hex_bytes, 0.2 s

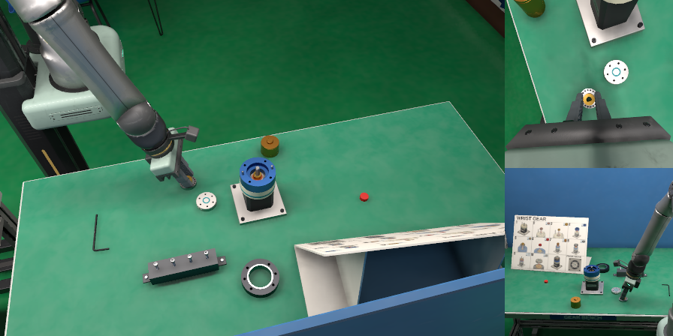R -168 801 589, 33 95 1, 1 1 -100, 21. Camera 827, -1 79 61, 100 2 0

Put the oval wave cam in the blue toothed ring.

88A8056C3800800800FF9
